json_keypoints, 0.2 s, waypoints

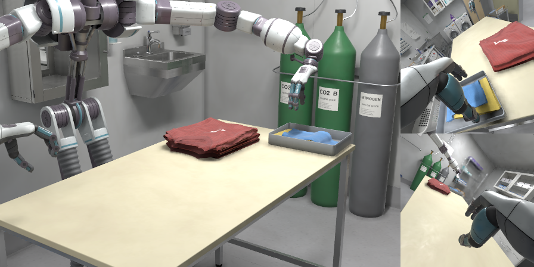R 576 -608 183, 18 47 -87, 30 81 50, 60, tips 21 18 153, 30 98 155, 6 98 155. L 735 585 162, 2 -6 -100, -24 97 -7, 111, tips 21 8 153, 30 -124 155, 6 -124 155. Base. Camera 2035 -1506 764, -64 71 -29, 74 67 0
{"right": {"points": [555.4, -664.4, 287.0, 564.4, -641.0, 163.0, 588.3, -576.0, 202.7], "thumb": [21.0, 17.7, 153.3], "index": [30.1, 97.8, 154.5], "middle": [5.7, 98.1, 154.6]}, "left": {"points": [732.6, 592.8, 281.5, 719.1, 648.7, 157.4, 750.5, 521.4, 166.2], "thumb": [21.5, 7.9, 153.1], "index": [29.8, -123.9, 154.9], "middle": [5.6, -123.8, 154.9]}, "base": [0.0, 0.0, 0.000]}

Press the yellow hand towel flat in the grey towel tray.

{"right": {"points": [555.3, -664.3, 287.0, 564.5, -640.6, 163.1, 588.2, -575.5, 203.1], "thumb": [21.2, 18.1, 153.3], "index": [30.0, 98.0, 154.5], "middle": [5.8, 97.5, 154.5]}, "left": {"points": [719.8, 591.1, 302.5, 706.0, 646.1, 177.9, 738.1, 518.7, 187.8], "thumb": [21.7, 8.8, 153.1], "index": [29.7, -123.9, 154.9], "middle": [5.6, -124.0, 154.9]}, "base": [0.3, -0.3, 0.000]}
